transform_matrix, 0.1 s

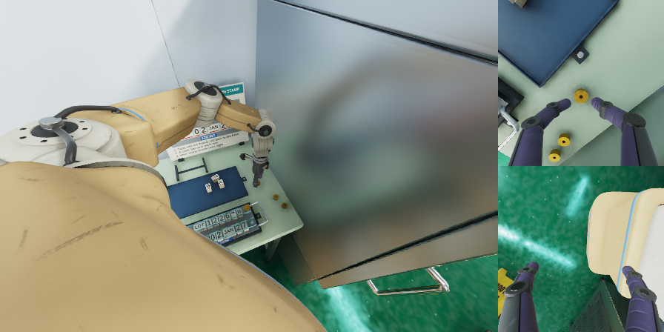R -3 -304 597, 0 0 -100, 0 100 0, 126, tips 0 -74 146, 0 74 147. L 419 322 886, 0 0 -100, 93 37 0, 31, tips 0 24 146, 0 -23 147. Base. Head 43 50. Camera 70 53 1520, 46 44 -77, 68 -73 0
right matrix: -1.000 0.000 -0.002 -0.003 0.000 1.000 -0.002 -0.304 0.002 -0.002 -1.000 0.597; gripper: 0.126; thumb: 0.000 -0.074 0.146; index: 0.000 0.074 0.147
left matrix: -0.368 0.930 -0.004 0.419 0.930 0.368 0.002 0.322 0.003 -0.003 -1.000 0.886; gripper: 0.031; thumb: 0.000 0.024 0.146; index: 0.000 -0.023 0.147
base: 0.000 0.000 0.000
head: 0.754 0.880

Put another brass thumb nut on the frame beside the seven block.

right matrix: -1.000 0.000 -0.002 -0.003 0.000 1.000 -0.001 -0.304 0.002 -0.001 -1.000 0.597
left matrix: -0.364 0.931 0.001 0.419 0.931 0.364 0.003 0.322 0.003 0.002 -1.000 0.886
